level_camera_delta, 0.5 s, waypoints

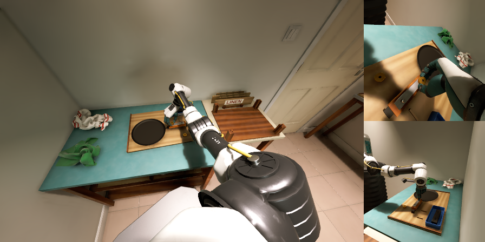R -64 618 550, 0 100 0, -83 0 -56, 18, tips 15 30 124, 23 63 124, 6 62 124, -10 40 58, -21 40 52. Base. Head -38 47. Camera 1493, 1 74 67, 100 -1 0

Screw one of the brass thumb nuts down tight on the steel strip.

R498500500500571500485t501515496i500496499m500497499r500502498l500500499 B500500500 E501500
